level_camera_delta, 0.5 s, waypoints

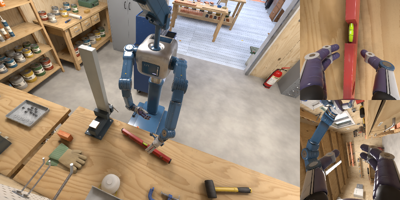R 61 1049 729, 74 -25 -62, 30 95 -2, 51, tips 0 -35 146, 12 33 147, -12 33 147. L 81 1056 442, -44 90 -6, 52 31 80, 52, tips 0 35 146, 12 -34 146, -12 -34 146. Camera 1098, 6 75 66, 100 -7 0

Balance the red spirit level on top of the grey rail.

R528444414450486535501t500500500i500501500m500501500 L533442499501500502528t500514500i500486500m500486500
